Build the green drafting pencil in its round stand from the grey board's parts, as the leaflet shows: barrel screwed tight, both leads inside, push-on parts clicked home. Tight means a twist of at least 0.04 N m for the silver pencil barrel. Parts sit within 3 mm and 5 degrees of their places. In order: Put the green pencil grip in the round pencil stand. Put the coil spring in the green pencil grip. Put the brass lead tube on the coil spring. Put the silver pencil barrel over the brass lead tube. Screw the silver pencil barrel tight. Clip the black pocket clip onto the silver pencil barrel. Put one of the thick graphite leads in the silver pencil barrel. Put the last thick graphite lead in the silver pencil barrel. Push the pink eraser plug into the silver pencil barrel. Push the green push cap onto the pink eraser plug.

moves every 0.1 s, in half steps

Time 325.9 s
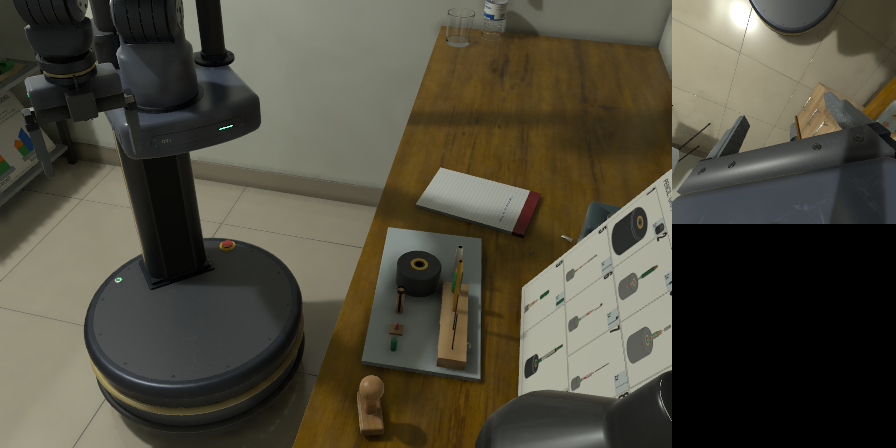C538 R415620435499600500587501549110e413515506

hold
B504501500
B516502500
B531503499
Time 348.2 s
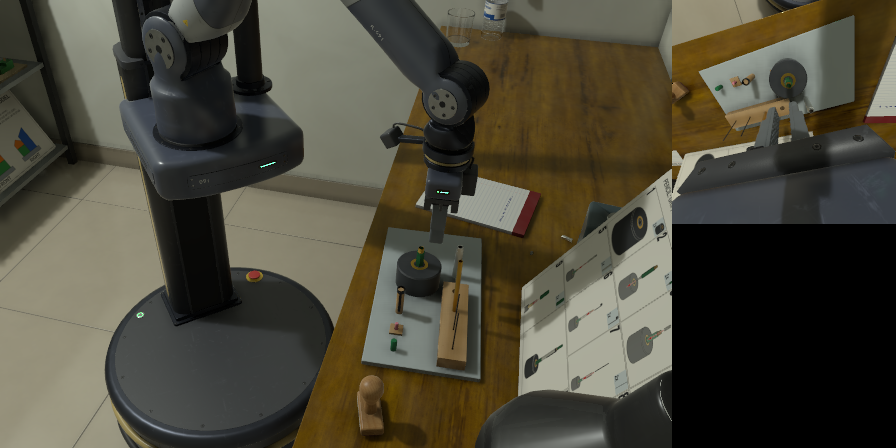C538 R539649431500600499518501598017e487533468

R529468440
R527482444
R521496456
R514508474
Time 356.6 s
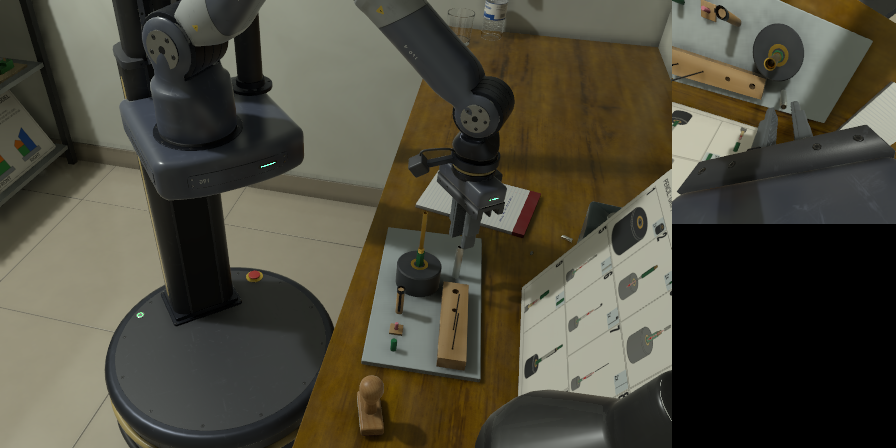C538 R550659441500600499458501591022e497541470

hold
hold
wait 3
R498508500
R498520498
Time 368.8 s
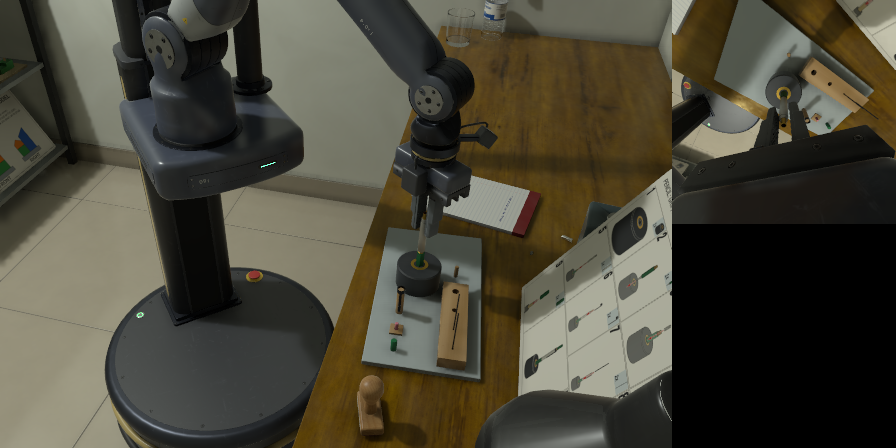C538 R534651437500600499571499429018e485531470

R498498500500388500500
R498498500500390500500
R498500500500388500500
R498500500500388500500
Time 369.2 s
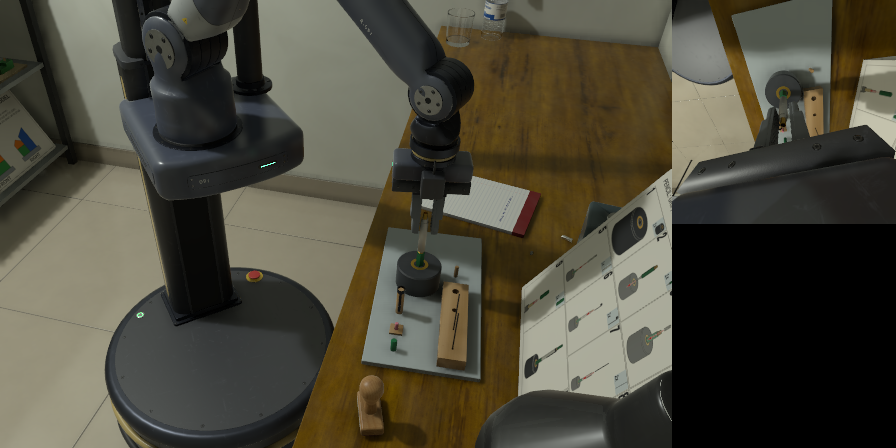C538 R534651437500600499600500505018e485531470

R498498500500390500500
R498498500500392500500
R496498500500390500500
R496498500500388500500
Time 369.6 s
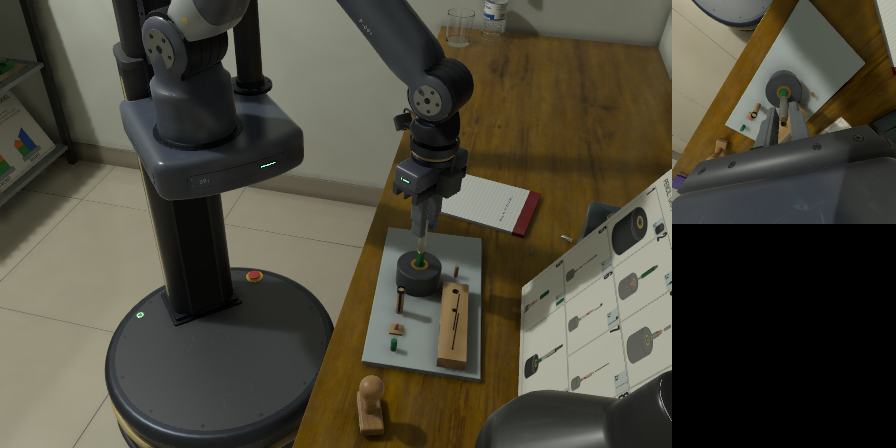C538 R534651437500600499565501576018e485531470

R498498502500388500500
R498498502500388500500
R498500500500390500500
R498498500500388500500
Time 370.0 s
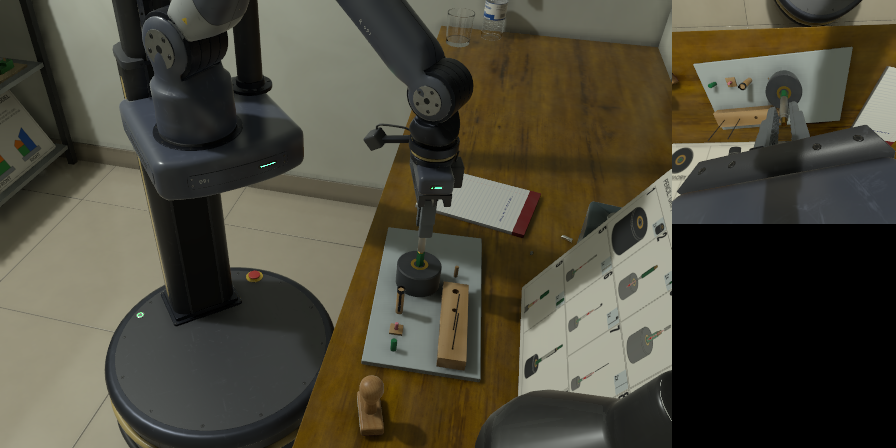C538 R534651437500600500487500599018e485531470

R498498500500390500500
R498498500498390500500
R498500500498388500500
R498498502500390500500
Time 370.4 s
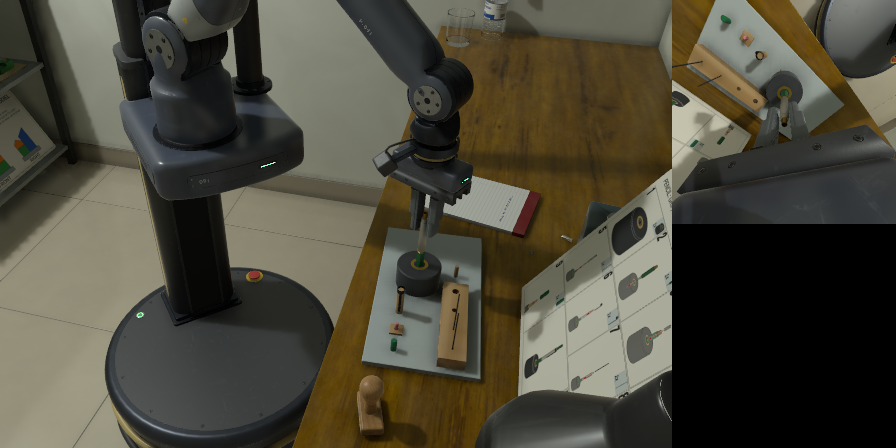C538 R534651437500600499418501557018e485531470

R498498500500390500500
R498498500500392500500
R498498500500388500500
R498500500500390500500
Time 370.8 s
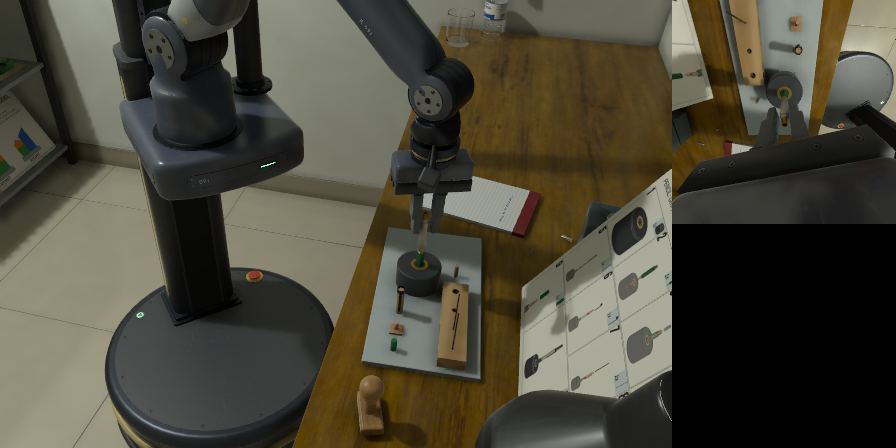C538 R534651437500600499402500479018e485531470

R498500500500390500500
R498498500500416500500
R498498502500456498500
hold
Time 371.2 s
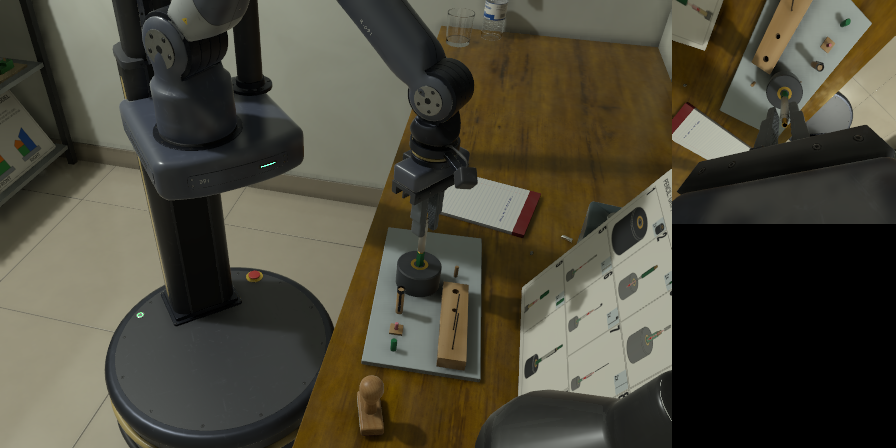C538 R534651437500600500424500435018e485531470

hold
R498498500500500500482
hold
hold
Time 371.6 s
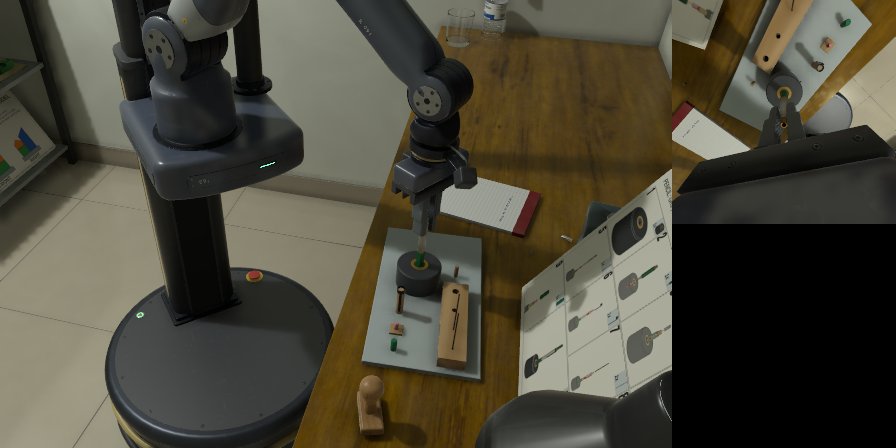C538 R534651437500600500424500435011e485531470

R498498500
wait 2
R498498500500546500500
R498498500500592500500
R498498500500612500500
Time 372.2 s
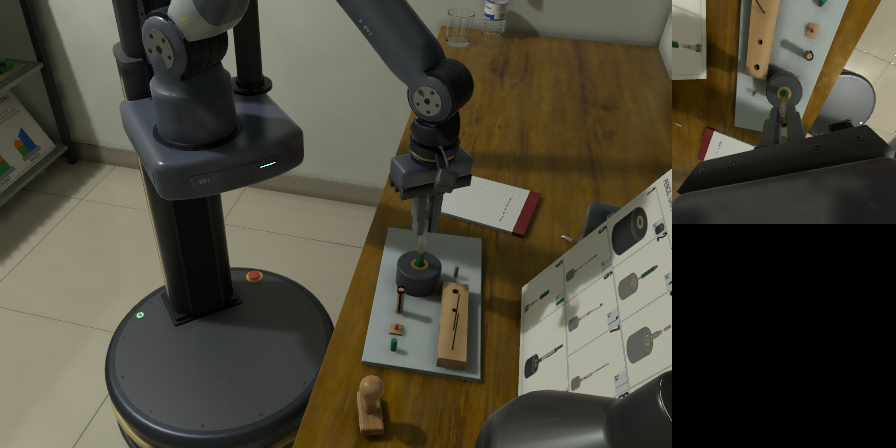C538 R534651437500600500404500473011e485531470

R498498500500610500500
R498498500500610500500
R498498500500610500500
R498498500500610500500
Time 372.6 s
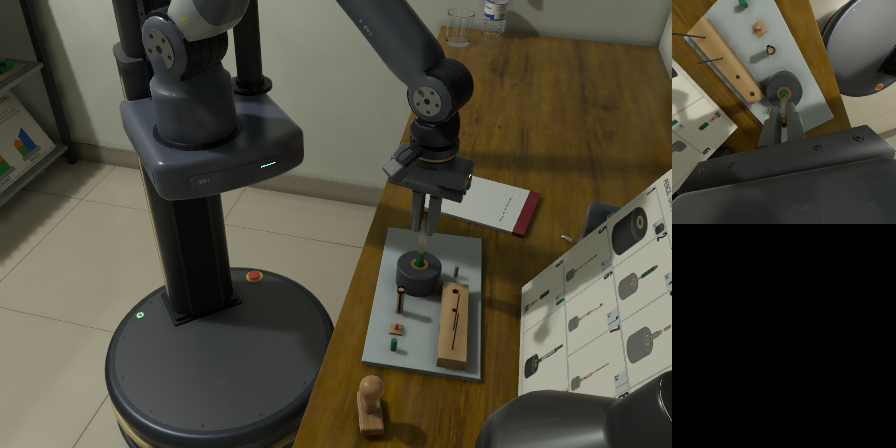C538 R534651437500600499415500552011e485531470

R498498500500610500500
R500498500500612500500
R500498500500610500500
R500498500500612498500
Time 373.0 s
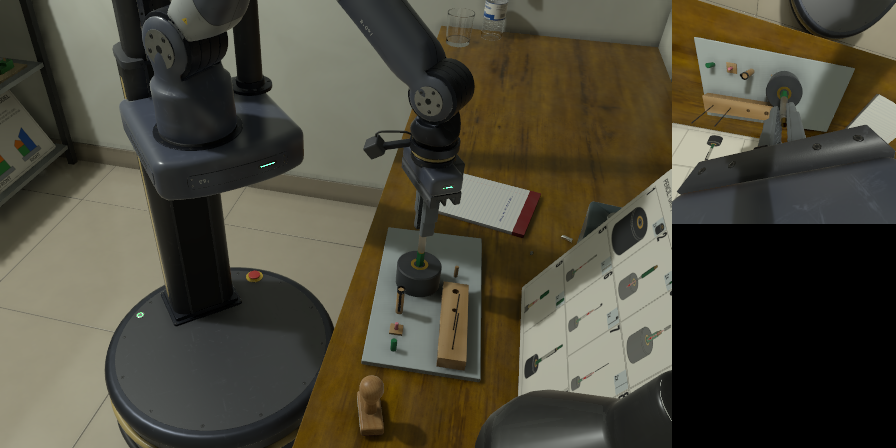C538 R534651437500600499481500598011e485531470

R498498500500612498500
R500498500500612498500
R500498500500610500500
R500498500500610498500
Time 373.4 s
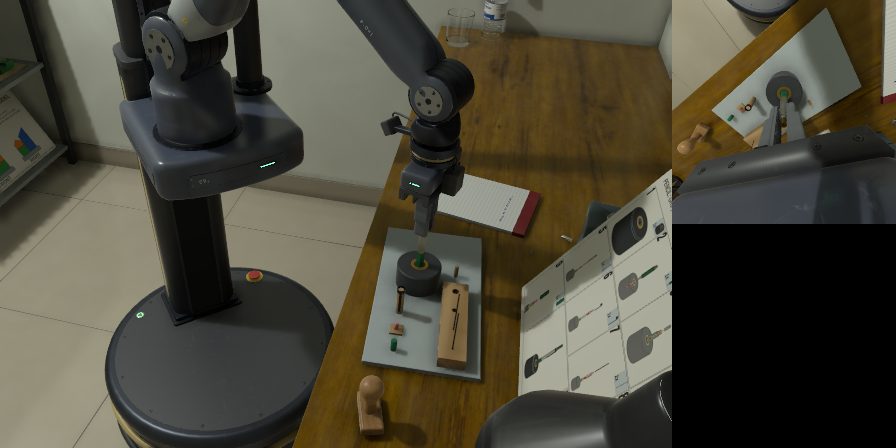C538 R534651437499600499560501580011e485531470

R498498500500610498500
R500498500500608498500
R500498500500610500500
R500498500500612500500
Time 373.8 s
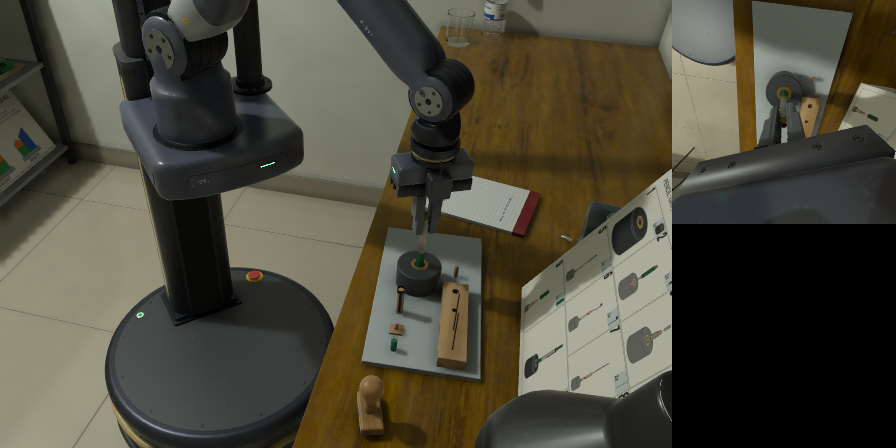C538 R534651437499600500599501511011e485531470

R498498500498612498500
R498498500498612498500
R498498500500610498500
R498498500500612498500
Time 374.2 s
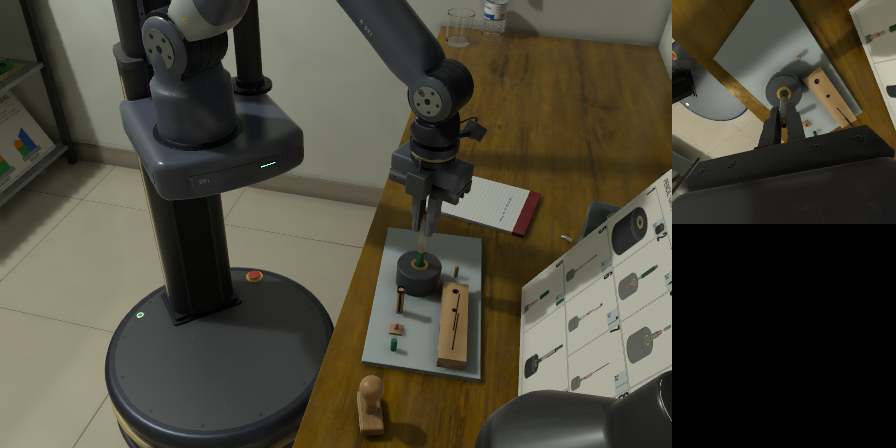C538 R534651437500600499575500434011e485531470

R498498500500610500500
R498498500500612500500
R498498500500610498500
R498498500500610498500
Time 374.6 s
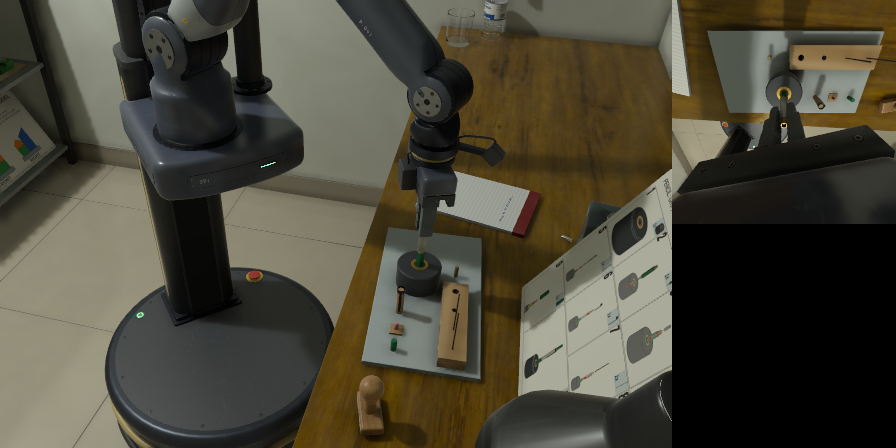C538 R534651437500600500502500400011e485531470

R498498500500602500510
R498498500500564500507
hold
hold
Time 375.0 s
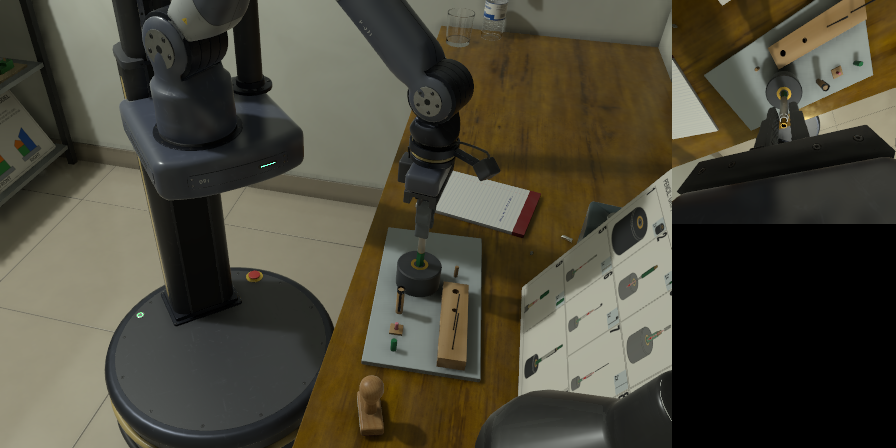C538 R534651437500600500464500407018e485531470

R498500500500492500500
R498500500500454500500
R498498500498414500500
R498498502498394500500
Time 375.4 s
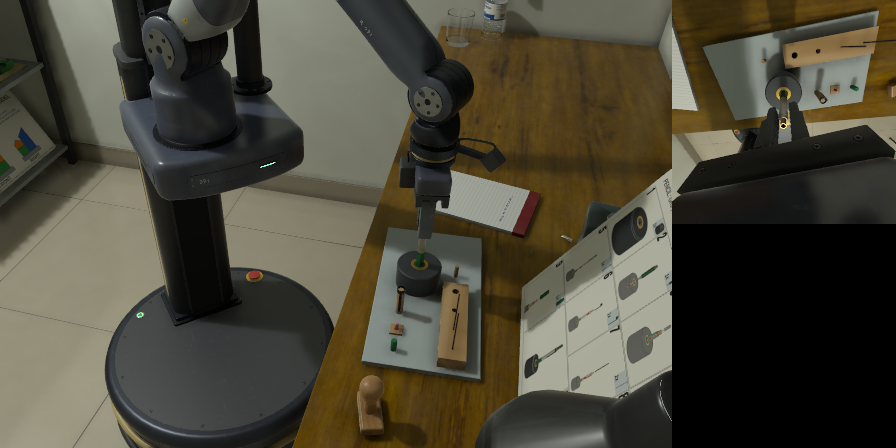C538 R534651437500600499506499400018e485531470

R498498502500388500500
R498498500500390500500
R498498500500390500500
R498498500500388500500
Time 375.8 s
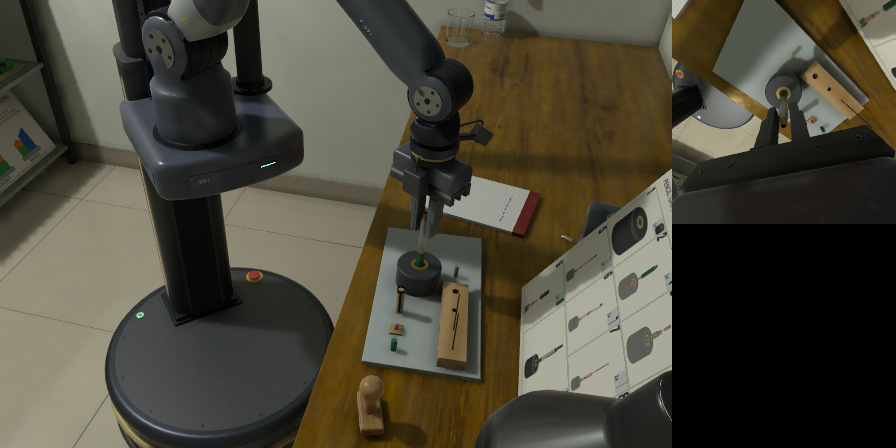C538 R534651437500600499578499437018e485531470

R498498500500390500500
R498498500500390500500
R498500500500388500500
R498500500500388500500
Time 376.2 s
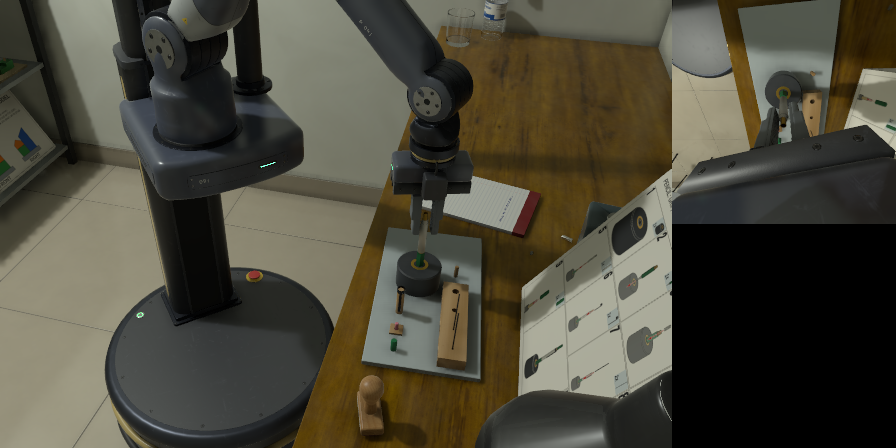C538 R534651437500600499599500514018e485531470

R498498500500390500500
R498498502500388500500
R498498500500388500500
R498498500500390500500
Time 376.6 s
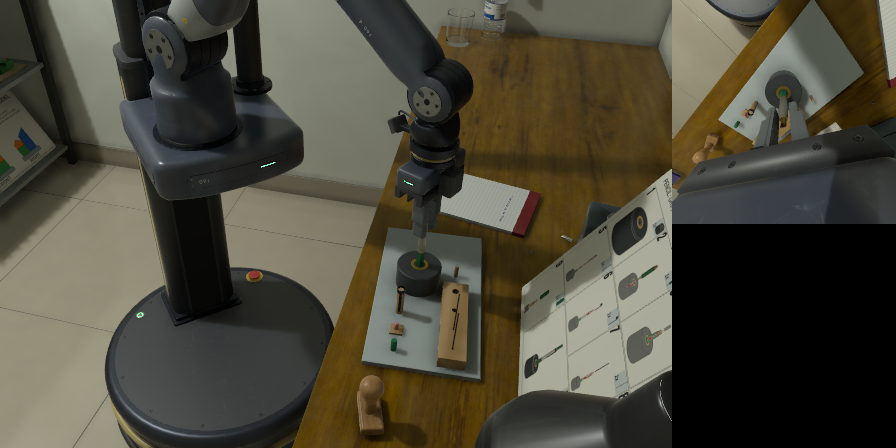C538 R534651437500600499556500583018e485531470

R498498500500390500500
R498500502498390500500
R496500500498388500500
R496498500500390500500
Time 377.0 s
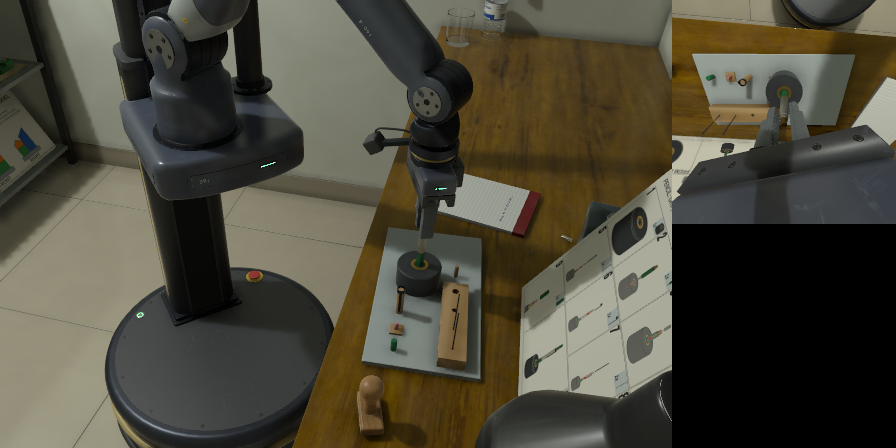C538 R534651437500600499477501597018e485531470

R498498500500388500500
R498498500500390500500
R498498500498392500500
R498498500498390500500
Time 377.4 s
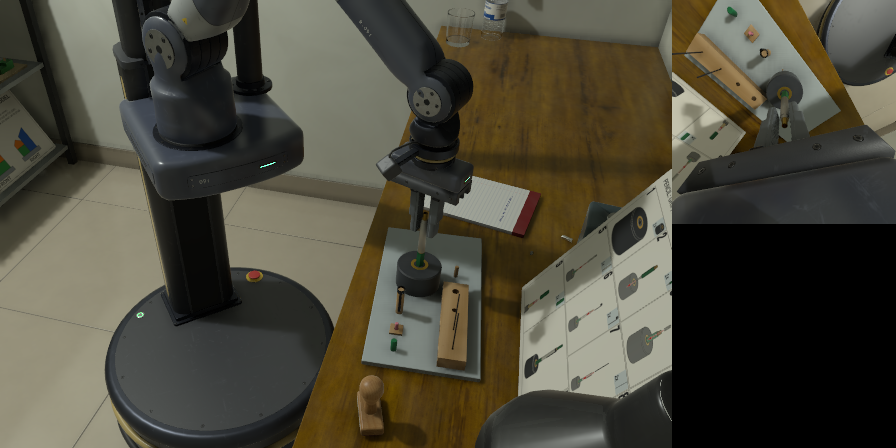C538 R534651437500600499413501549018e485531470

R498498502500390500500
R498498502500390500500
R498500500500388500500
R498498500500390500500
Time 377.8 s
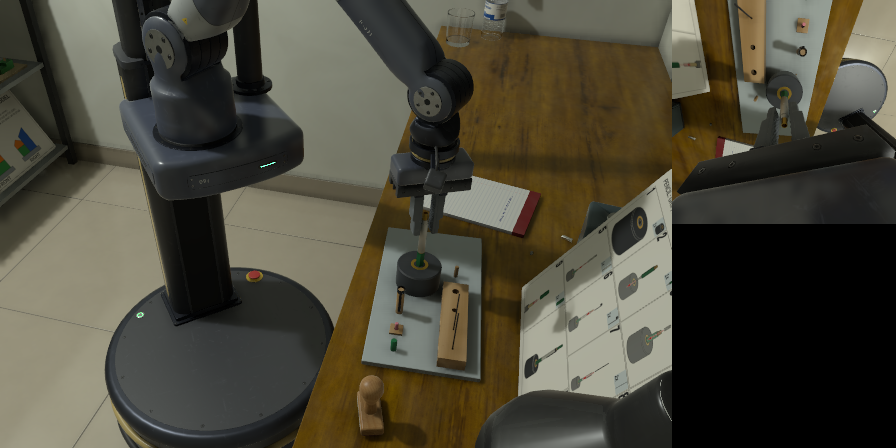C538 R534651437500600499405500469018e485531470

R498498500500396500500
R498498500500434500500
hold
hold
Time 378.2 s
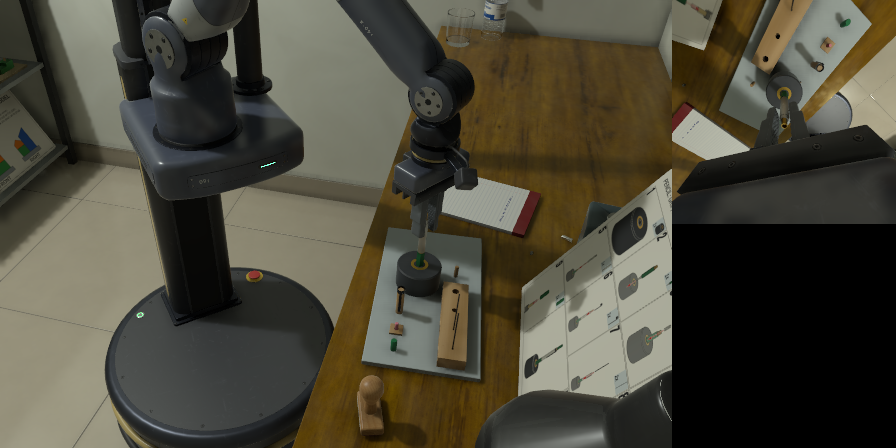C538 R534651437500600500424499435018e485531470

R498498500500500498482
hold
hold
hold
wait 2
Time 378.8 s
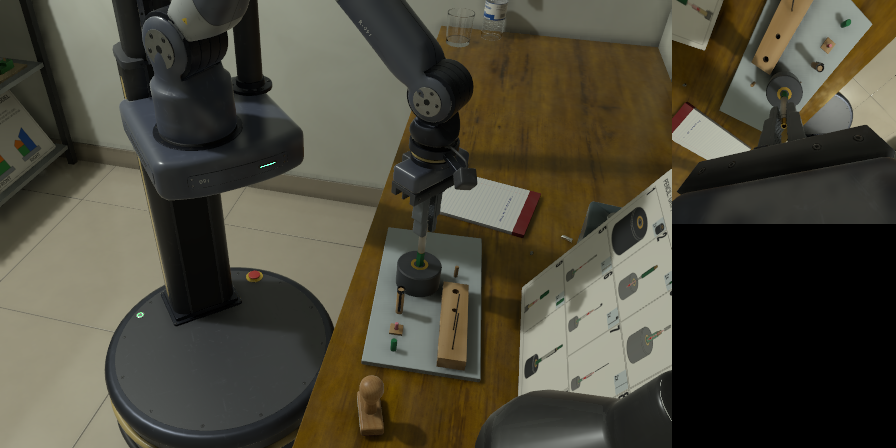C538 R534651437500600500424500435011e485531470

R498500502500546500500
R498500502500592500500
R498500502500608500500
R498500502500612500500
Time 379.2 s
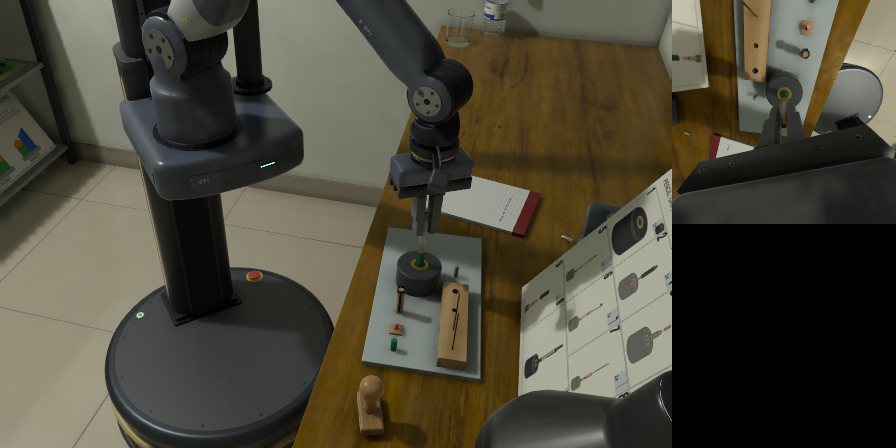C538 R534651437500600499401500483011e485531470

R498500502500610500500
R498500500502612498500
R498500500502612498500
R500500502500612500500
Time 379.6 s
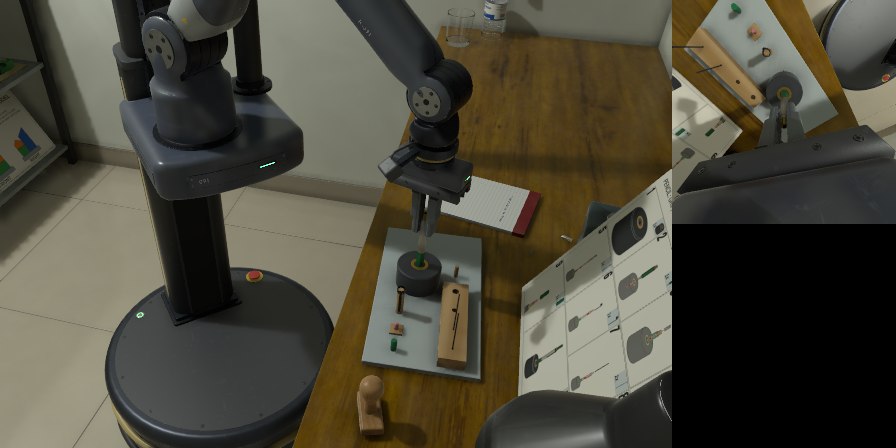C538 R534651437500600499421501561011e485531470

R500500502500612500500
R500500500500612498500
R500500500500610498500
R500500500500610498500
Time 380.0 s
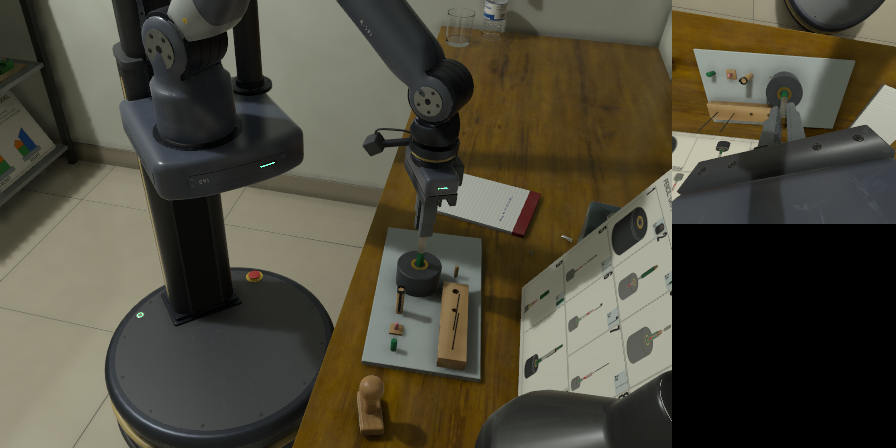C538 R534651437499600499492501600011e485531470

R500500500500610498500
R500500500500612498500
R500500500500612498500
R500500498500610498500
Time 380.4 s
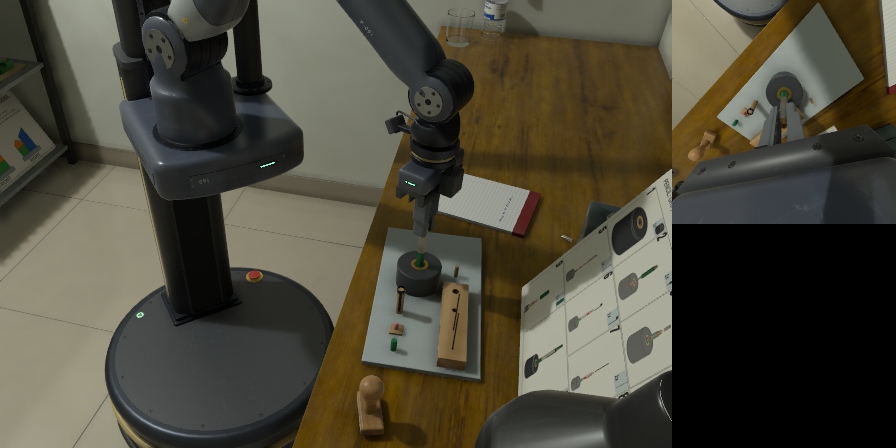C538 R534651437499600499560501580011e485531470

R500500498500610498500
R500500498498610498500
R500500498498610498500
R498500498498610498500
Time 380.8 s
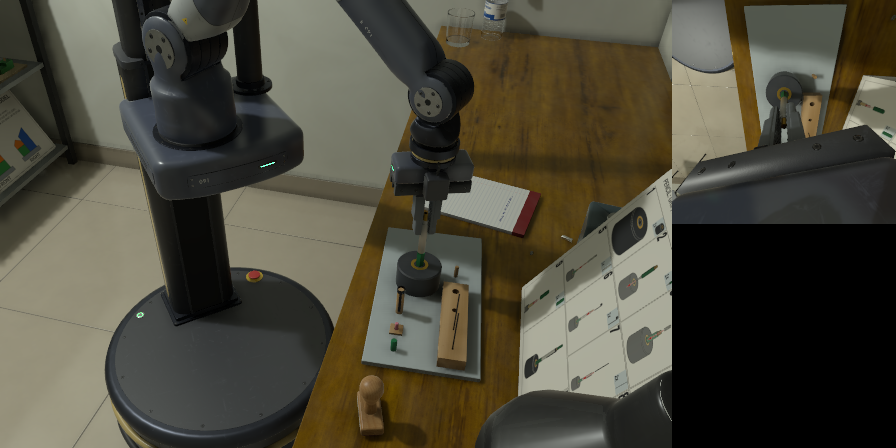C538 R534652437500600500600500501011e485531470

R498500498498612498500
R498500498500610500500
R498500498500612500500
R498500500498610500500
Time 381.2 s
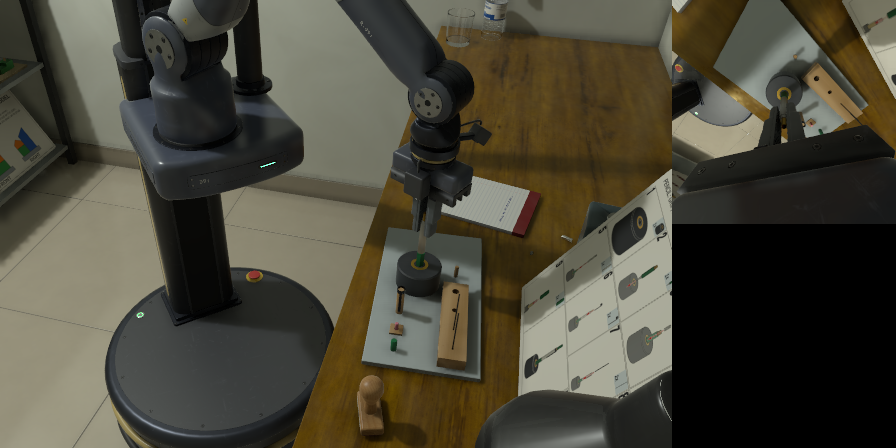C538 R534652437500600500567500426011e485531470

R498500500498610500500
R498500500500612500500
R498500500500610500500
R498500500500604500510
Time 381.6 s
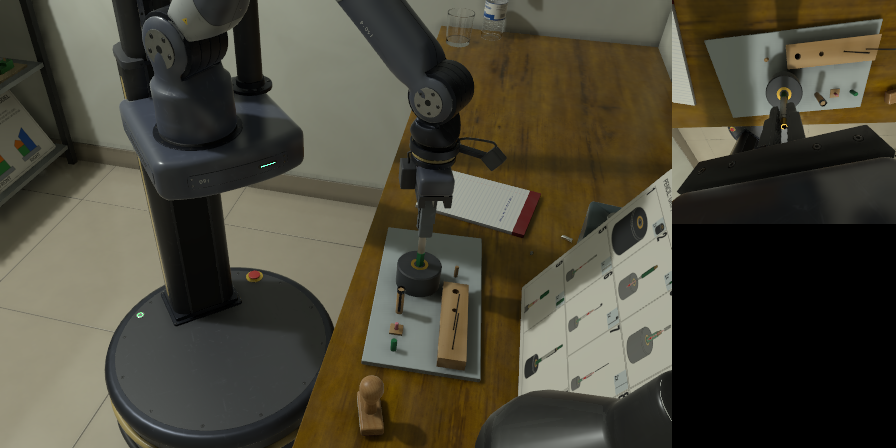C538 R534652437500600499492499400011e485531470

R498500500500564500507
R498498500500524500500
hold
R498498500500492498500
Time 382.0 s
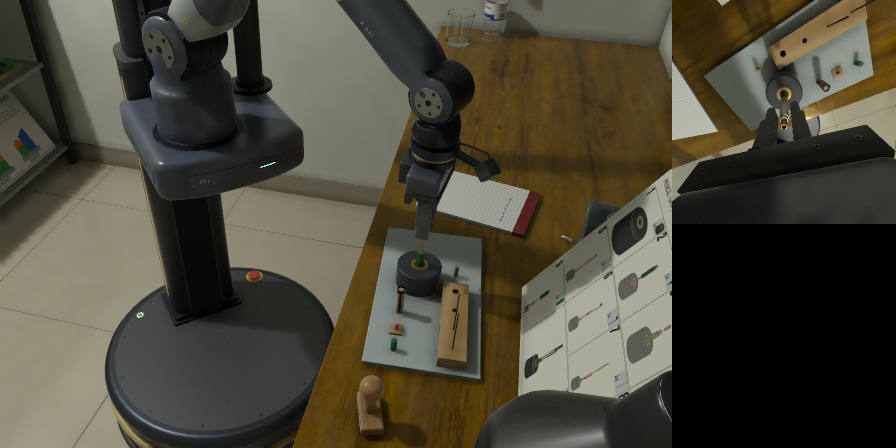C538 R534652437500600500464499407021e485531470

R496500500500456498500
R496498500498418500500
R498498500498400500500
R498498502500396500500
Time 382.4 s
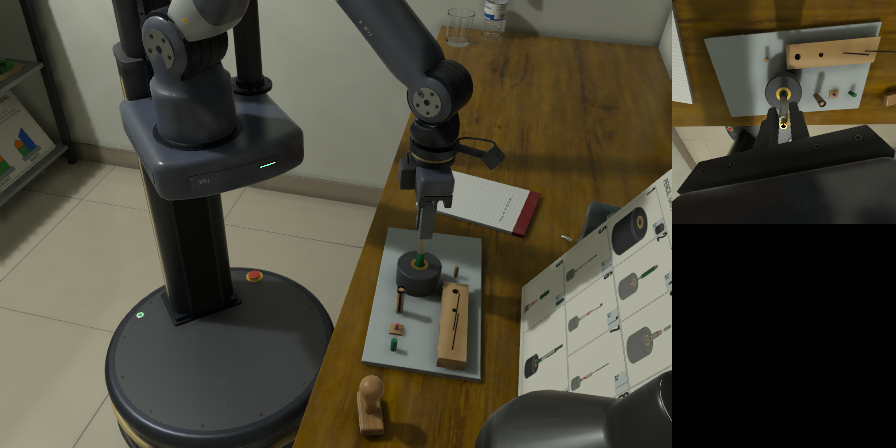C538 R534652437500600499514499401018e485531470

R498498502500396500500
R498498500500396500500
R498498500500394500500
R498500500500396500500
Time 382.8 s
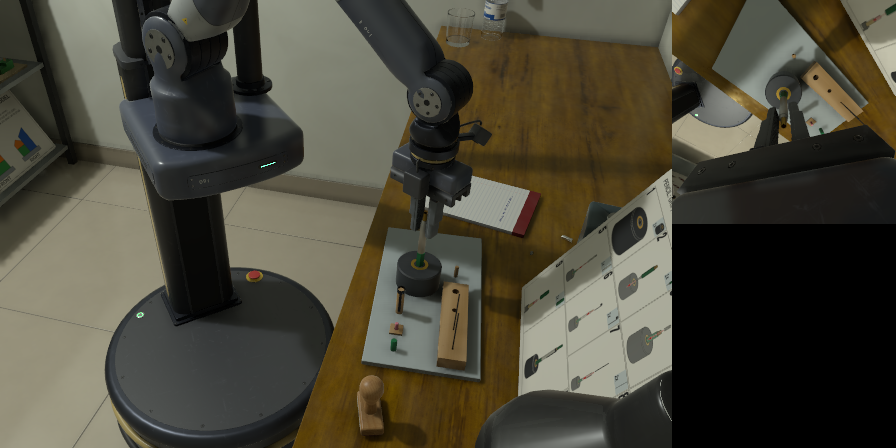C538 R534652437500600499580499440018e485531470

R498500500500396500500
R498498500500396500500
R498498500500396500500
R498498500500394500500
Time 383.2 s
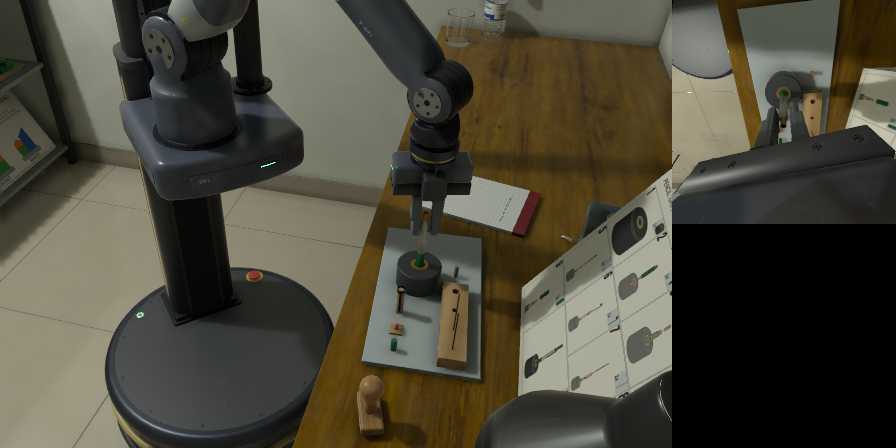C538 R534652437500600499599500513018e485531470

R498498500500396500500
R498498500500394500500
R498500502498394500500
R498500502498396500500
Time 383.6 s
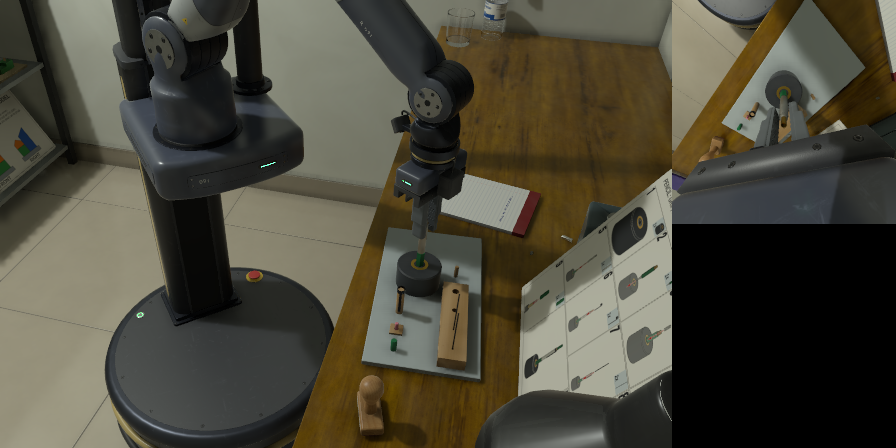C538 R534652437500600499561501579018e485531470

R498498500500396500500
R498498500500394500500
R498498500500396500500
R498498500500396500500
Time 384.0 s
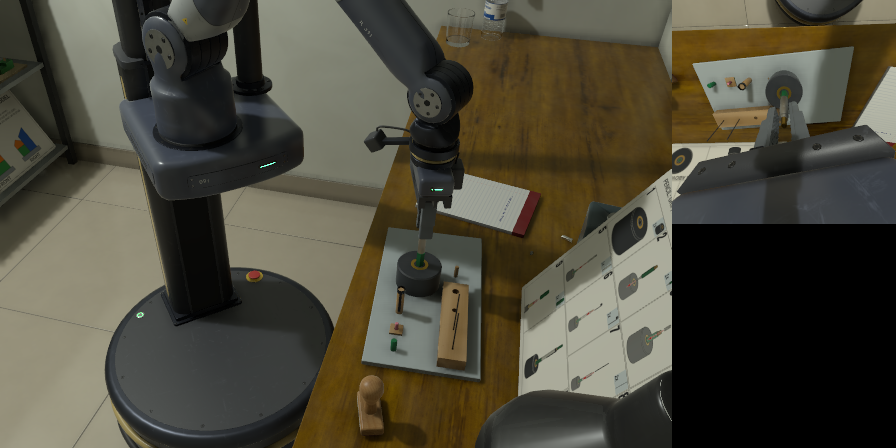C538 R534652437500600499488501599018e485531470

R498498500500396500500
R496500502500394500500
R498500502500394500500
R498498500498394500500
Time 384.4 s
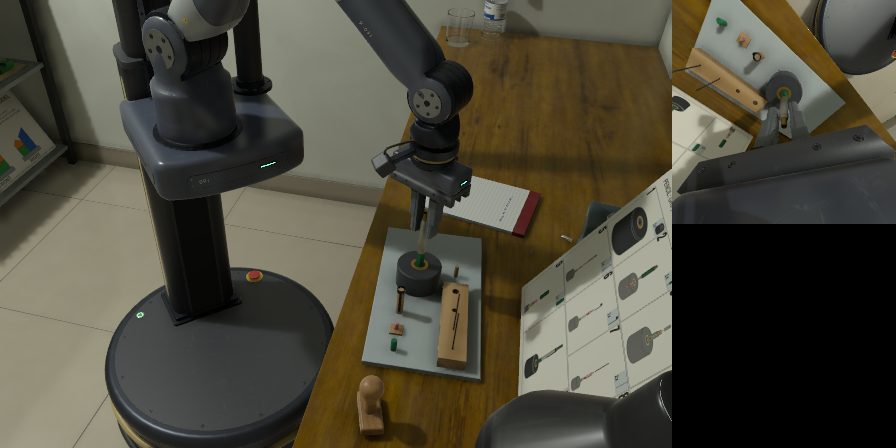C538 R534652437500600500421500562018e485531470

R498498500498396500500
R498498500500398500500
R498498500500394500500
R498498500500396500500
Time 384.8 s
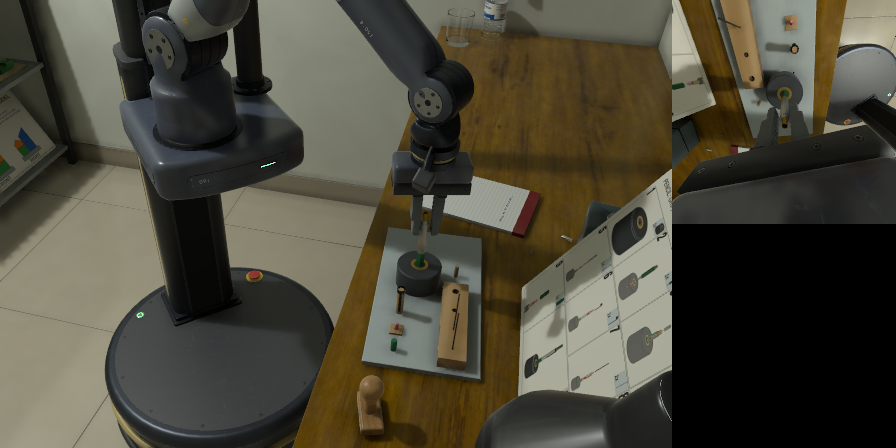C538 R534652437500600499401500488018e485531470

R498498500500396500500
R498500500500404500500
R496500500500438500500
hold
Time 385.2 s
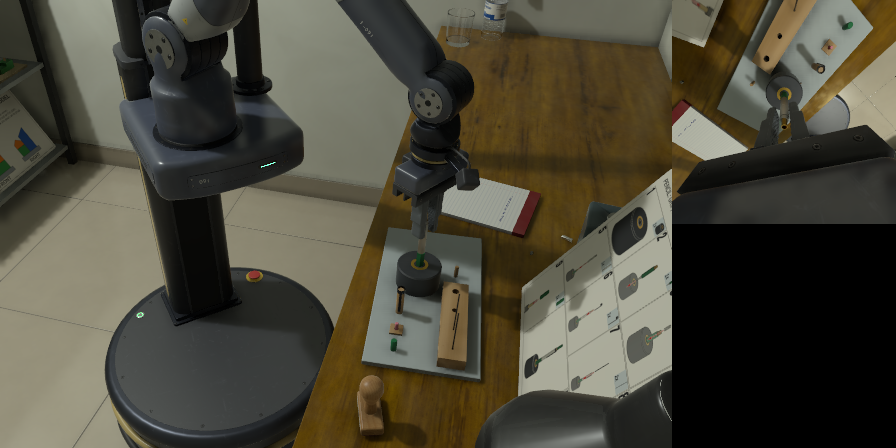C538 R534652437500600499428499430018e485531470

hold
R498498500500500498482
hold
R498498502
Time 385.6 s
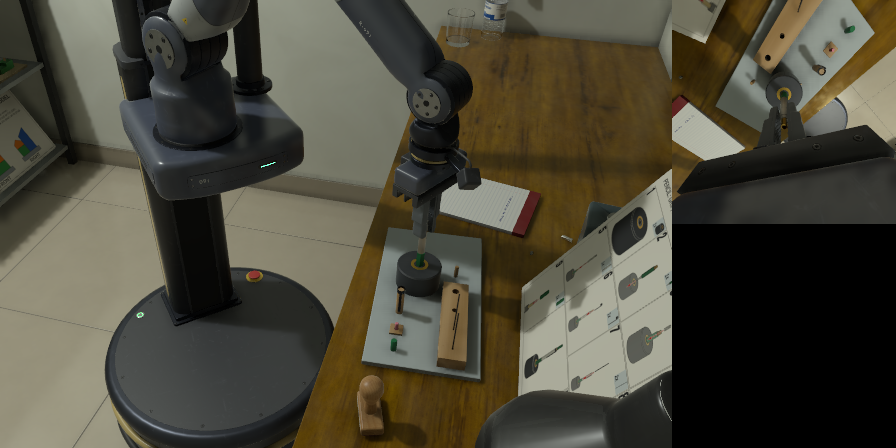C538 R534652437501600499429500429011e485531470

hold
hold
hold
R498498500500544500500
R498498500500588500500
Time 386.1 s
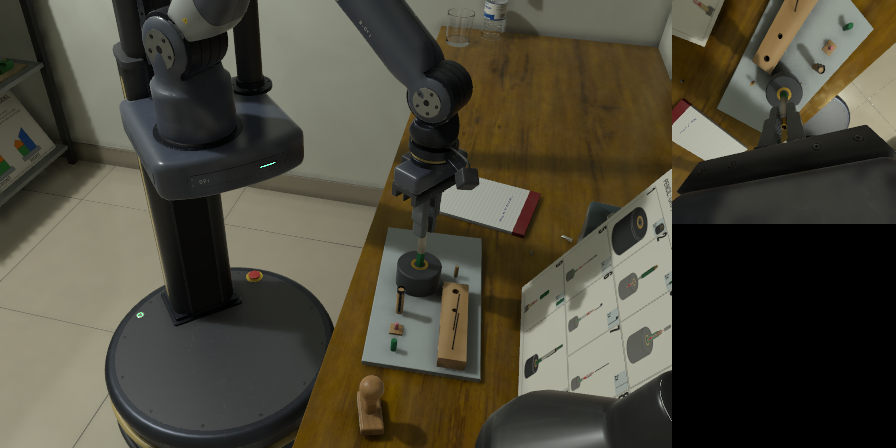C538 R534652437500600499421500439011e485531470

R498498500500604500500
R498498500500604500500
R498498502500604500500
R498498502500604498500
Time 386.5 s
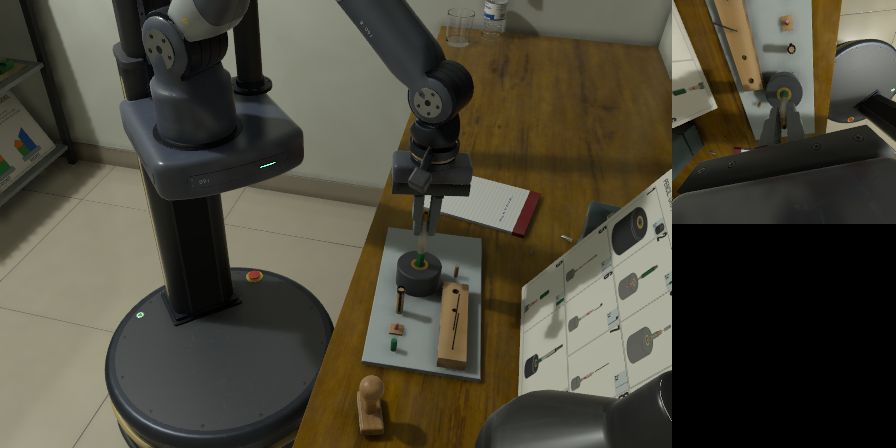C538 R534652437500600499401500513011e485531470

R498498500500604498500
R500498500502608498500
R500498500502606498500
R500498500500606498500
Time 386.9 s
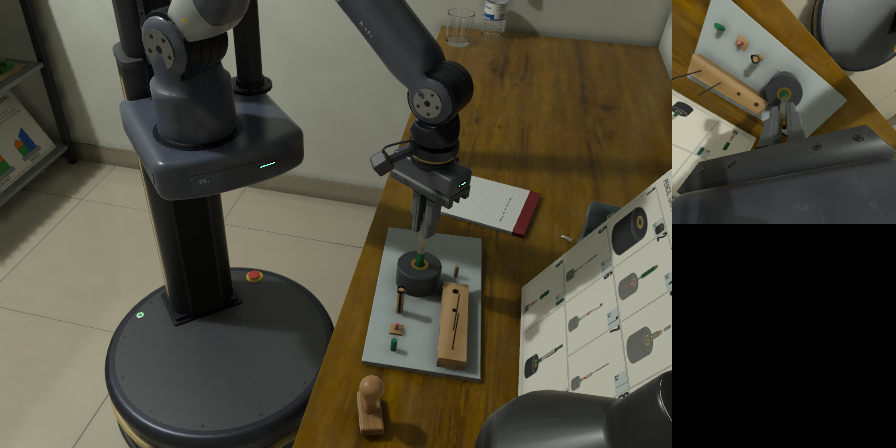C538 R534652437500600499431500573011e485531470

R500498500500604500500
R498498500500606500500
R498498500500606498500
R498498500500606500500
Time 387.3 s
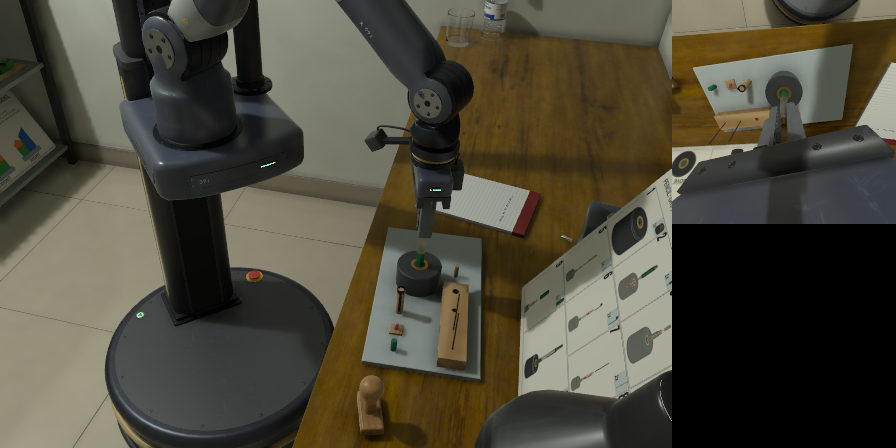C538 R534652437500600499511501599011e485531470

R498498500500608500500
R498498500500598500500
R496498502500562500500
hold
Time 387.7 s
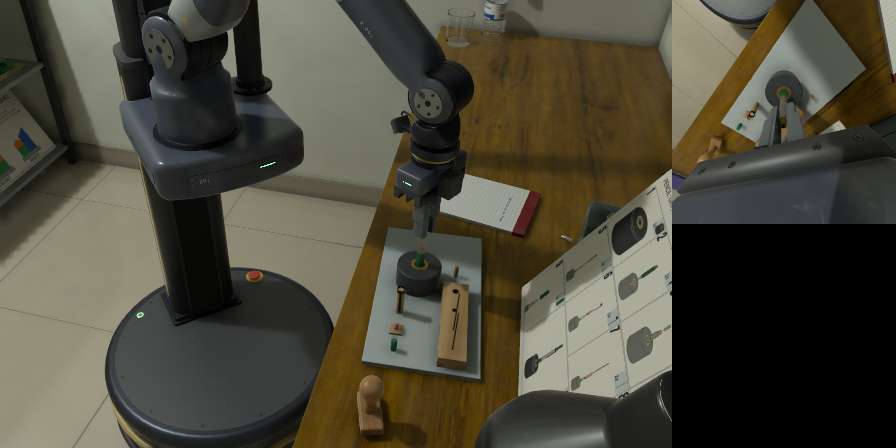C538 R534652437500600499570501572011e485531470

hold
R498498500
R498498500500500500511
hold
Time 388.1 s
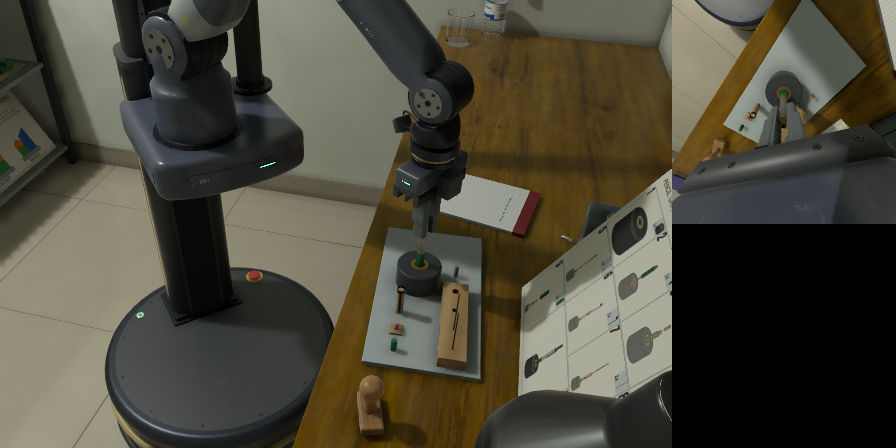C538 R534652437500600499571501571015e485531470

hold
hold
R498496500
R498482502
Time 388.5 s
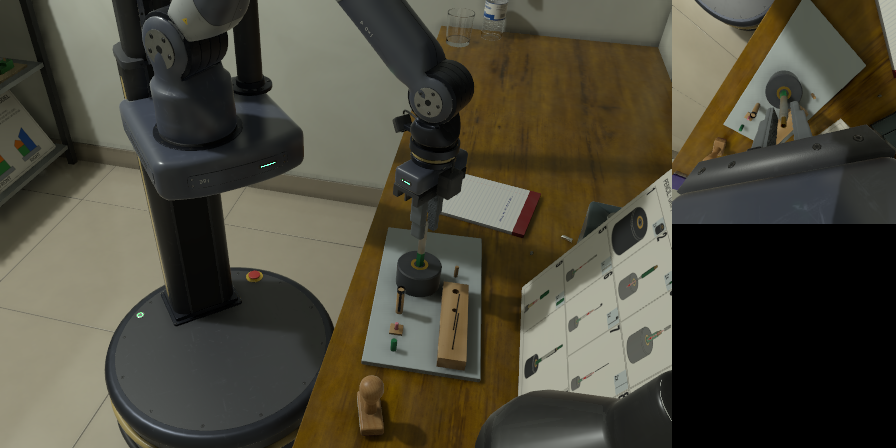C538 R534651437500600499571501571022e485531470

R498464500
R496446500500504498500
R494438496500510500500
R486450482500518500500
